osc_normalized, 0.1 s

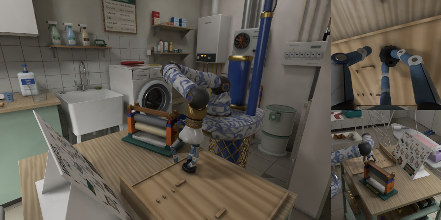R 534 152 50, 7 -8 -99, -68 73 -11, 40, tips 0 -42 146, 19 10 149, -18 9 148. Base. Camera 1005 517 444, -66 -69 -30, -72 69 1

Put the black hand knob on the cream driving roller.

[-0.010, 0.009, 0.014, -0.088, -0.067, 0.001, 0.65, 0.000, 0.000, 0.000, 0.000, 0.000, 0.000, 0.000, 0.000, 0.000, 0.000, 0.000, 0.000]
